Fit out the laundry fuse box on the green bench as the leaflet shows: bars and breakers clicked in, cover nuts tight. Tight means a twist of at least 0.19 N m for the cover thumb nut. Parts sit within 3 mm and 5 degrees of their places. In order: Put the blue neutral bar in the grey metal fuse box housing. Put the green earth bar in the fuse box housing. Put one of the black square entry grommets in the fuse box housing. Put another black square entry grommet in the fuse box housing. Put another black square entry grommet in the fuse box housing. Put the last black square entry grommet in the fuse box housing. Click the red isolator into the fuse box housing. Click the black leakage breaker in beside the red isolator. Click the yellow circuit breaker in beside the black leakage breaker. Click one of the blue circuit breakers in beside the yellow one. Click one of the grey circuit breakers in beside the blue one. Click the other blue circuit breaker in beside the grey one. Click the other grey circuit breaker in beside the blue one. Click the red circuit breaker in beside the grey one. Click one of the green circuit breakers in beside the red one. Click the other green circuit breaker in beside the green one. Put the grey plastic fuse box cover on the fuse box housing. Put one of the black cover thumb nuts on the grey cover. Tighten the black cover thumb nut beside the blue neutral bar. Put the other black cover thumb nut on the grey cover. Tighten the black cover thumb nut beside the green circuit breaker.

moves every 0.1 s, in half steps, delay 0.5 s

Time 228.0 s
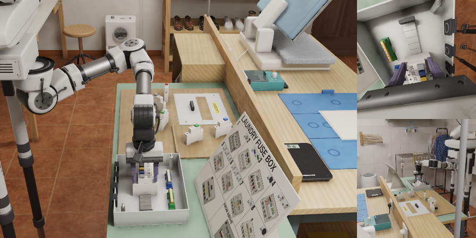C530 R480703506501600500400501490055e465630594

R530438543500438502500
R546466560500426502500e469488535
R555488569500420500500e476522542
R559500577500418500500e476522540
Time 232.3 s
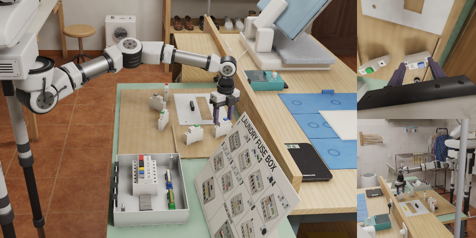C530 R550703600500600500584500554058e460634602

R500500500500500500460
R500500500500500500460
R500500500500500500460
hold
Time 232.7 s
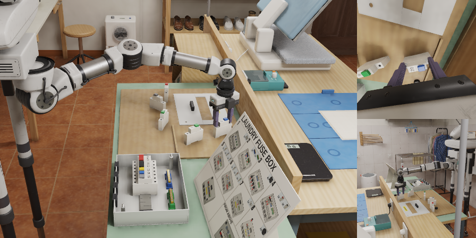C530 R550705600500600500584500554058e460634602

hold
R500500500500500500460
R500500500500500500490
R500500500500500500490
R500500500500500500490
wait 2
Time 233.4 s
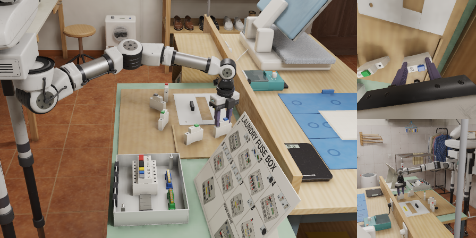C530 R550705600500600500584500554044e460634602

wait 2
R500484500
R500464500
R500428500
R500402498
R497390494500506500500
R491398489500516502500
R482432476502536502500
R470468457502556500500
R456492438500572500500
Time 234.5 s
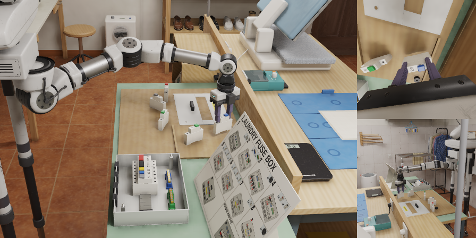C530 R550694600500600500584500554044e459628601

R447496425500582500500
R442500415500586502500e469498531
R438502413500586502500e477516532
R440502413500584502500e482516526
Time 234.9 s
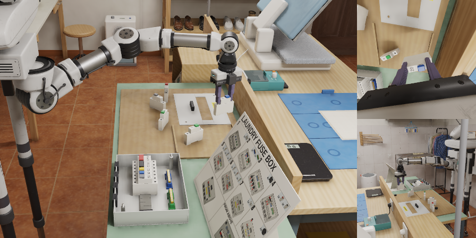C530 R548677596500600500593500537044e456620601

R440500413500584502500
R438500411500586502500
R438502411500586502500
R440502413500584502500
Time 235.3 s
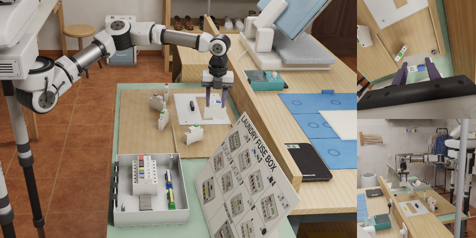C530 R536676580500600501598500479044e449619607

R440502413498584502500
R440500411498586502500
R440500411500586500500
R440500411500584500500
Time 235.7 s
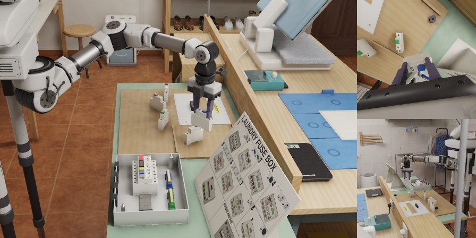C530 R524676562500600501568500426044e447619610

R440500413500584502500
R440500413500584502500
R440500413500584500500
R438500413500584500500
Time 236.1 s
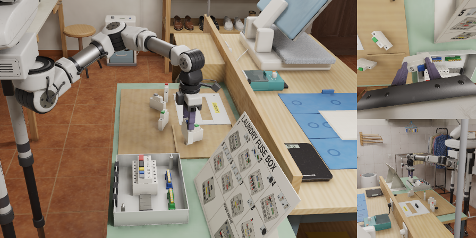C530 R511676544500600500512500401044e449621608

R440500413500584500500e542518456
R442502417500584502500e542516452
R449506424500582502500e536504451
R458524442500572500500e528508459
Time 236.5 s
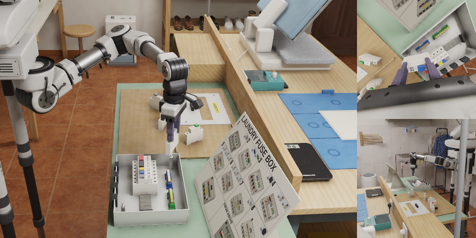C530 R499676525500600500453500412044e455622603

R470550459500556500500
R484578477500534500500
R495594492500516500500
R500588498
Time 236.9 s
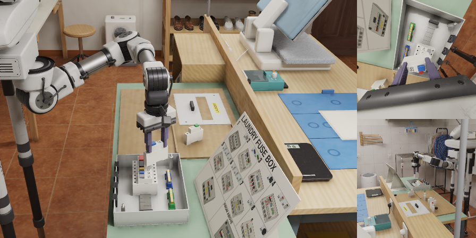C530 R486676508500600500411500455044e463625593

R500568500
R500538500
R500514500
hold
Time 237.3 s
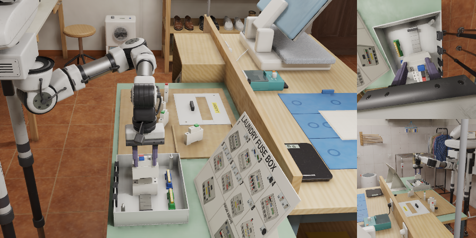C530 R481689500500600500401500489044e468632589

hold
hold
hold
hold
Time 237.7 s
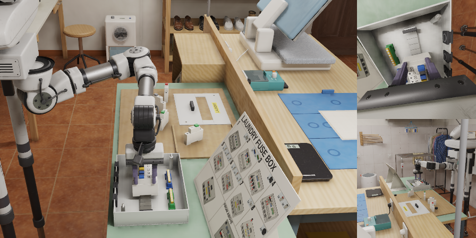C530 R481701500500600500401500490044e469636589

R500504504
R499506508
R499508508
R498508504
R500510500
R500512500
R500516500
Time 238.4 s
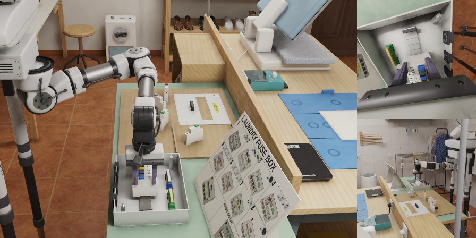C530 R481701500500600500401500490044e469636590

R500518502
R500524502
R500530502
R500530500
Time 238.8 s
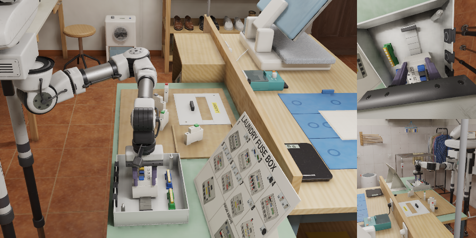C530 R481703501500600500401500490044e468637590

R498528502
R498520502
R498508502
R498500502
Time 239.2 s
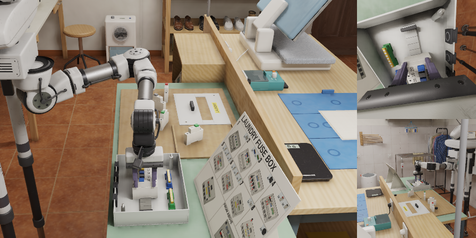C530 R481704501500600500401500490044e469638590

R498492500
hold
hold
hold
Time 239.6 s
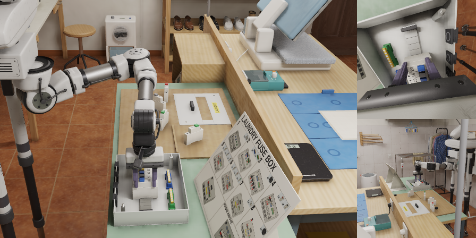C530 R481704501500600500401500490044e469638590

R498492502500500498511
hold
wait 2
R498494500
R500500498500500500500
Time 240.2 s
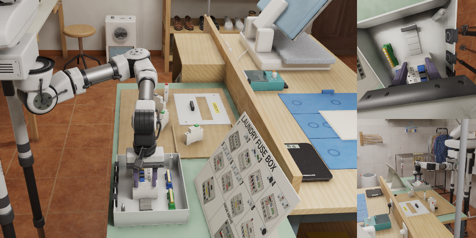C530 R481704501500600500401500490044e468637590

hold
hold
hold
R500486500
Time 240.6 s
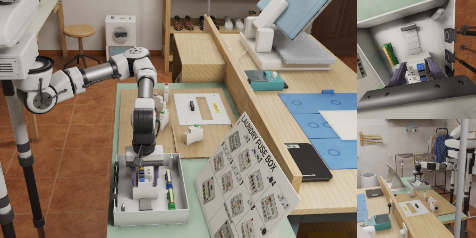C530 R480703501501600500401501490055e468637591

R500466504
R499432514
R499410532500502500503
R500416566500504500500e455472556
R501440600500506500500e435490582
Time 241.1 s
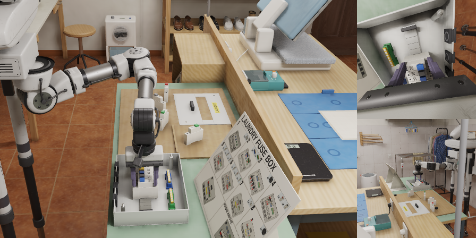C530 R480703501500600500401500490055e468636590

R504468626500508502500e421510596
R503490636502512502500
R501500641502518502500
R501502643502522500500
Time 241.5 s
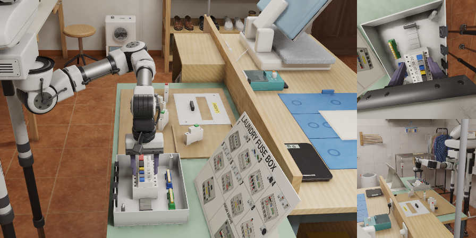C530 R480688506501600500400501491055e463630597

R503502642502526500500
R503502640502528502500e393514558
R503500640502530502500e388496549
R503500640502532500500e399502535
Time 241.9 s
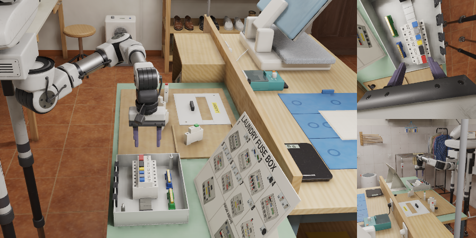C530 R481682532500600500400500498058e444633617

R503500640502532500500e408504527
R503500640500532502500e413488518
R503500640502530502500e425492513
R501500641502528500500e439508510
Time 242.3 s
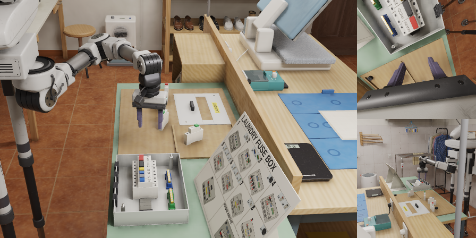C530 R482682561500600500401500517058e421637630

R503500640502526500500
R505500640502522500500
R503500640502518500500
R503502636502514500500
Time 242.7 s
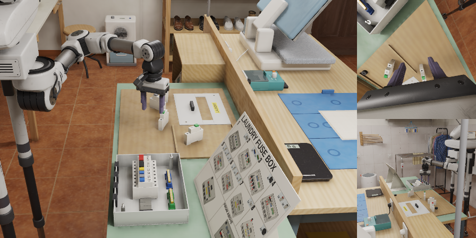C530 R482682590500600499408500539058e403636635

R503512624502510500500
R504526604502506500500
R504542568502504500500
R503552536
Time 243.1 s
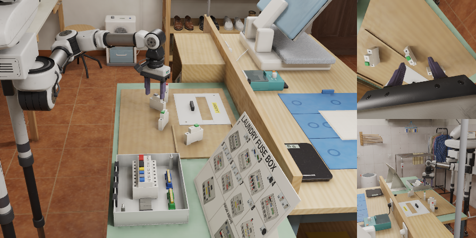C530 R483682619500600499416500554058e395639636

R503538512
R502518504
hold
hold
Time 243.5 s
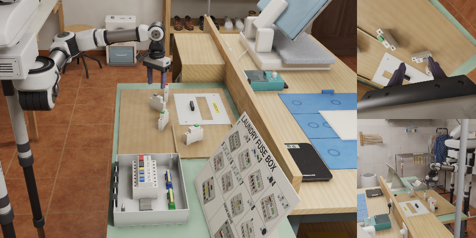C530 R483685642500600499420500560058e394641636

hold
hold
hold
R500514498
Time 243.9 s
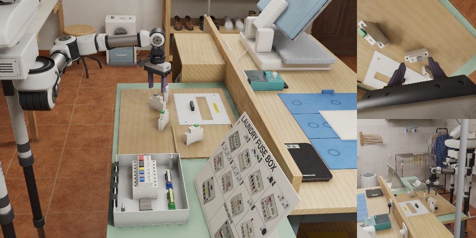C530 R483692647500600500420500560058e394644637

R500532496
R500544496
R500546500
R500538500
R500526500
R500512500
